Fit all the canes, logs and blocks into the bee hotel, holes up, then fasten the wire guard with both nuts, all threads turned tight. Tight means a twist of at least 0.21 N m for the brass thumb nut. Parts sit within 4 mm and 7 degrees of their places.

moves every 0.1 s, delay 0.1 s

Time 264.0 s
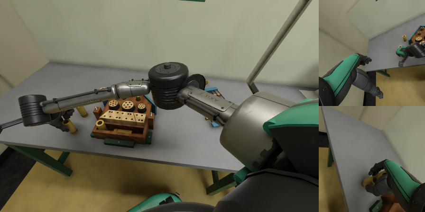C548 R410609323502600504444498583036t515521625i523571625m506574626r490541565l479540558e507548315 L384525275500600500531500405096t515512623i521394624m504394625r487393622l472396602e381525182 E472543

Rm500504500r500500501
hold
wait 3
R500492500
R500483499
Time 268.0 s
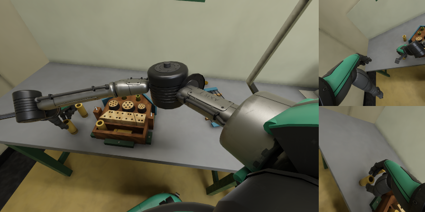C548 R412606324500600500460500592029t515526624i523571625m506570624r490540566l479539559e507547315 L384525275500600500531500405096t515512623i521394624m504394625r487393622l472396602e381525182 E472543

Ri500496500m500496500
Rt500502500i500501500m500499500
Rt500507498i500499499m500498499r500500498l501500498
Rt500510497i500498499m500497498r500500497
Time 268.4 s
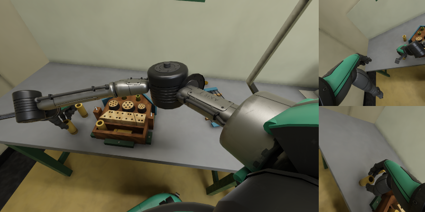C548 R412606324500600500460500592026t515527624i524568625m506567625r490540566l478539560e507547315 L384525275500600500531500405096t515512623i521394624m504394625r487393622l472396602e381525182 E472543

Ri500496499l501500497
Rt500508498i499495499m500495498r500500497
Rr500500497l501500497
Rr500500497
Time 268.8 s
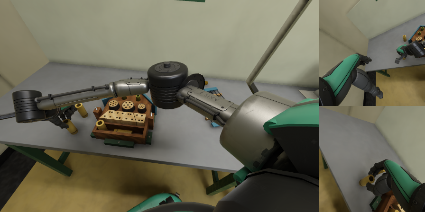C548 R412606324500600500460500592023t515530623i524568625m506568625r490540563l479539557e507547315 L384525275500600500531500405096t515512623i521394624m504394625r487393622l472396602e381525182 E472543

Rr500500497l500500498
Rt501509498r500500497l500500498
Rm500495499l500500498
Rr500501498l500501498
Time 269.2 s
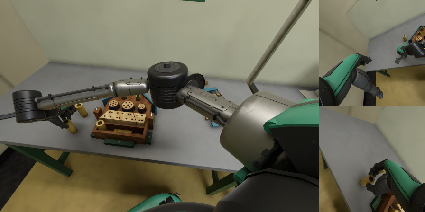C548 R412606324500600500460500592023t515529624i523568625m506568625r490540559l479539554e507547315 L384525275500600500531500405096t515512623i521394624m504394625r487393622l472396602e381525182 E472543

Rt501510498i500495499
Rm500494498r500501499l500501499
R500496500t501511497i499494499r499501499l500501499
R500490500m499493498
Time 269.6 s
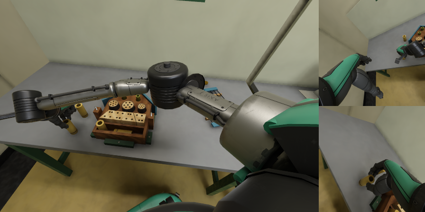C548 R412606324500600500460500592023t515529624i524568625m507567625r490541558l479540552e507547315 L384525275500600500531500405096t515512623i521394624m504394625r487393622l472396602e381525182 E472543

R500478500t501512497r500501499l500501499
R500464500i499493499r500501499e501482505
R503449500e503475507
R507440500r500501499e506472508
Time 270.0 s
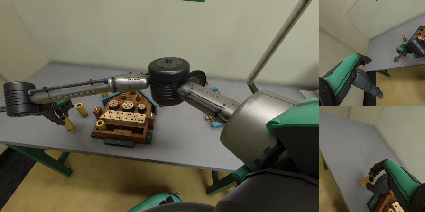C548 R412597324500600500460500592023t515529624i523567625m506567625r490542556l478542551e507543316 L384525275500600500531500405096t515512623i521394624m504394625r487393622l472396602e381525182 E472543

R522446499499502500500e515477512
R543463497499505500500t500510497i500495498m501495498e532486519
R560481496500506500500t500509498m501496499e545495523
R568493496500507499500t500508498i499496499e550500521
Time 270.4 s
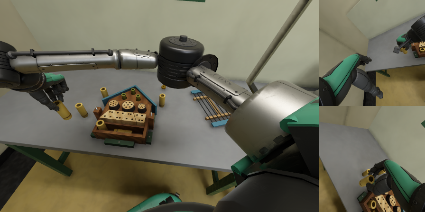C547 R421577324500600500463500593023t515529624i524567625m506567625r490543556l478542551e514534322 L384525275500600500531500405096t515512623i521394624m504394625r487393622l472396602e382525182 E472543

R569500496500507499500t501509498i499496499e552503517
R567503496499507499500t501510498e552504512
R559508496499506499500e547506508
R547514497499505499500
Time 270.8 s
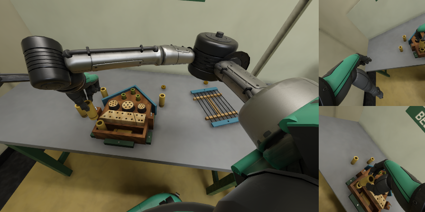C548 R448575322499600501471499596023t515529624i524567625m507567625r490543556l478542551e535535329 L384525275500600500531500405096t515512623i521394624m504394625r487393622l472396602e381525182 E472543

R532517498
R516514499t500508498
R506510499t500507498i499496499
R501506499500501499500
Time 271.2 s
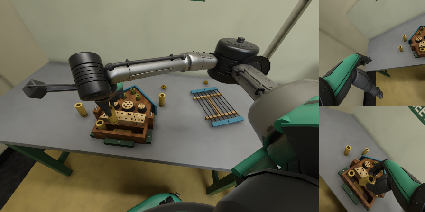C548 R462580321499600500476500597023t515529624i524567625m507567625r490543556l478542551e547538330 L384525275500600500531500405096t515512623i521394624m504394625r487393622l472396602e381525182 E472543

R501503500
R500502500t501508498
Rt501509498
hold
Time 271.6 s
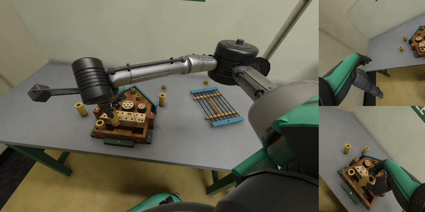C548 R463582321500600500476500597023t515529624i523567625m507567625r490543556l478542551e547539330 L384525275500600500531500405096t515512623i521394624m504394625r487393622l472396602e381525182 E472543

hold
R501501500
R501504500501500499500
R501508499
R500511499
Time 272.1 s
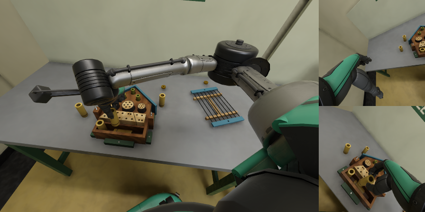C548 R463583321501600500476500597023t515529624i523567625m507567625r490543556l478542551e547539330 L384525275500600500531500405096t515512623i521394624m504394625r487393622l472396602e381525182 E472543

R498512500
R497511501
R497508500
R498504500
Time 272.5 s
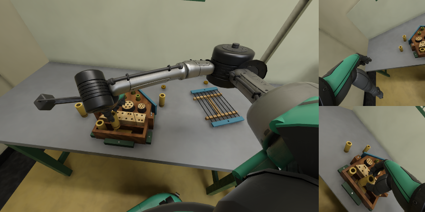C548 R462588321501600501476500597023t516529624i523567625m507567625r490543556l478542551e546541330 L384525275500600500531500405096t515512623i521394624m504394625r487393622l472396602e381525182 E472543

R499501500
hold
R500500500
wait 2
R500501500
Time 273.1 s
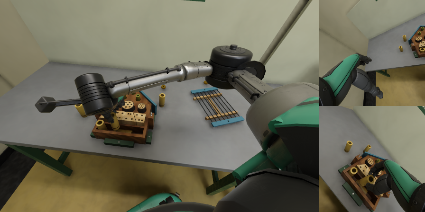C548 R461589321501600501476500597023t516529624i523567625m507567625r490543556l478542551e546542329 L384525275500600500531500405096t515512623i521394624m504394625r487393622l472396602e381525182 E472543

R500503500
R500506500
R500508500
R500508500
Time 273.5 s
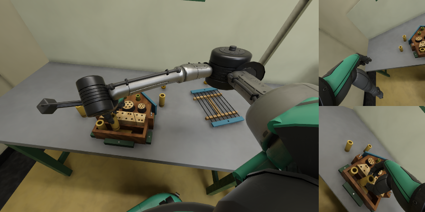C548 R461591321501600501476500597023t516529624i523567625m507567625r490543556l478542551e546542329 L384525275500600500531500405096t515512623i521394624m504394625r487393622l472396602e381525182 E472543

R501507500
hold
hold
R500500500
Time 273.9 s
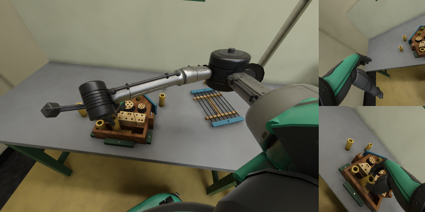C548 R462593321501600501476500597023t516529624i523567625m507567625r490543556l478542551e546544329 L384525275500600500531500405096t515512623i521394624m504394625r487393622l472396602e381525182 E472543

Re499496500
hold
hold
R500504499
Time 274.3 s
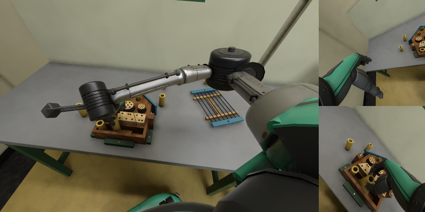C548 R461594321501600501476500597023t516529624i523567625m507567625r490543556l478542551e546543329 L384525275500600500531500405096t515512623i521394624m504394625r487393622l472396602e381525182 E472543

R500509499
R500514499
R500515500
R500511500
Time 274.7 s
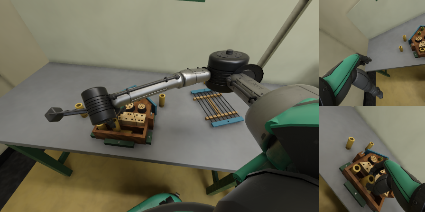C548 R461598321501600501476500597023t515529624i523567625m507567625r490543556l478542551e546545329 L384525275500600500531500405096t515512623i521394624m504394625r487393622l472396602e381525182 E472543

hold
hold
hold
R500495500
R500489500
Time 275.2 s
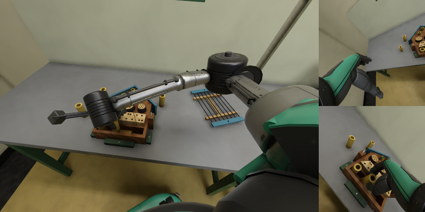C548 R461599321501600501477500597023t515529624i523568625m507566625r490543556l478542551e546546329 L384525275500600500531500405096t515512623i521394624m504394625r487393622l472396602e381525182 E472543

R500481500
R501477500
R501481500
R500488500
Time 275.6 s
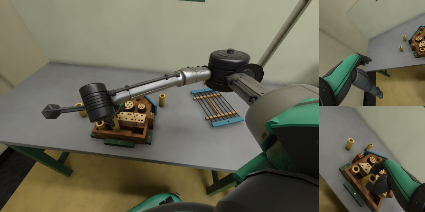C548 R461593321501600501476500597023t515529624i523568625m507566625r490543556l478542551e546544329 L384525275500600500531500405096t515512623i521394624m504394625r487393622l472396602e381525182 E472543

R500494499
R500496500
R500498500
hold
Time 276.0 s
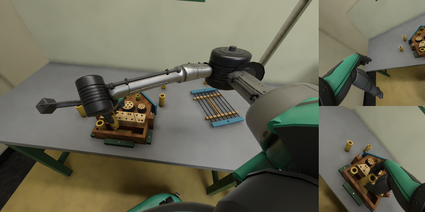C548 R461590321501600501476500597023t515529624i523568625m507566625r490543556l478542551e546542329 L384525275500600500531500405096t515512623i521394624m504394625r487393622l472396602e381525182 E472543

hold
R500491500e499492501
R498482500
R486470501
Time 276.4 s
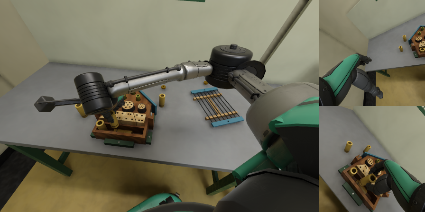C548 R461587321501600501477500597023t515529624i523568625m507566625r490543556l478542551e546541329 L384525275500600500531500405096t515512623i521394624m504394625r487393622l472396602e381525182 E472543

R472465501
R453472503
R439485504500499500500e446490490
R432496505e442492484
